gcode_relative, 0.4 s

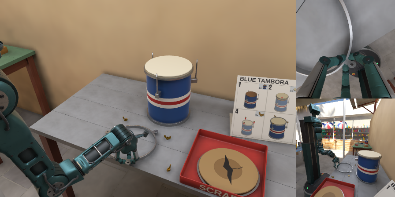R 451 -86 25, 7 3 -100, -92 -39 -8, 8, tips 0 -6 150, 12 7 151, -15 9 150. Base. Camera -146 -525 831, 73 40 -55, 46 -89 -4

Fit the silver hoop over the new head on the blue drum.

G91 G1 X0.5 Y0.6 Z28.4 A5.9 B-13.6 C-0.4 S32.6
M100 (index) 1.4 -0.1 2.2
M100 (middle) -1.8 2.4 5.3
